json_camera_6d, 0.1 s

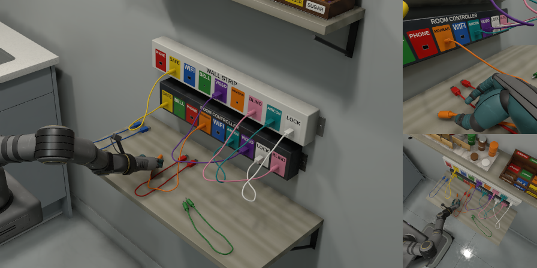R -149 85 1861, 19 -2 98, 97 16 -18, 12, tips 13 22 105, 12 56 106, 5 37 63. Base. Camera 1139, 3 -83 -55
{"arm": {"position": [-0.149, 0.085, 1.861], "rotation": [0.152, -0.987, -0.053, 0.971, 0.159, -0.180], "gripper": 0.012, "thumb": [0.013, 0.022, 0.105], "index": [0.012, 0.056, 0.106], "middle": [0.005, 0.037, 0.063]}, "base": [0.000, 0.000, 0.000]}

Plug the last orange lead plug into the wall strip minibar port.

{"arm": {"position": [-0.149, 0.084, 1.861], "rotation": [0.152, -0.987, -0.049, 0.971, 0.158, -0.179], "gripper": 0.012, "thumb": [0.012, 0.022, 0.105], "index": [0.012, 0.057, 0.106], "middle": [0.005, 0.037, 0.063]}, "base": [0.000, 0.000, 0.000]}
